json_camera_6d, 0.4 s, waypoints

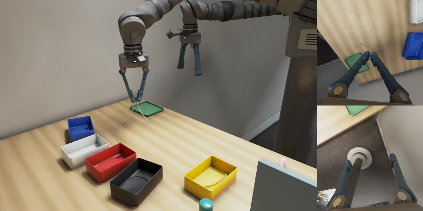R 136 -160 1110, 2 92 39, -47 -34 82, 124. L -84 -27 911, 2 92 39, -98 9 -17, 4. Camera 1233, -2 -92 -39
{"right": {"position": [0.136, -0.160, 1.110], "rotation": [-0.882, 0.199, -0.426, -0.470, -0.337, 0.816], "gripper": 0.124}, "left": {"position": [-0.084, -0.027, 0.911], "rotation": [0.192, 0.379, -0.905, -0.981, 0.089, -0.171], "gripper": 0.004}}

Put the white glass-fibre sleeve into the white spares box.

{"right": {"position": [0.135, -0.160, 1.110], "rotation": [-0.882, 0.199, -0.426, -0.470, -0.337, 0.816], "gripper": 0.124}, "left": {"position": [-0.140, -0.055, 0.808], "rotation": [-0.143, 0.322, -0.936, -0.986, -0.128, 0.107], "gripper": 0.006}}
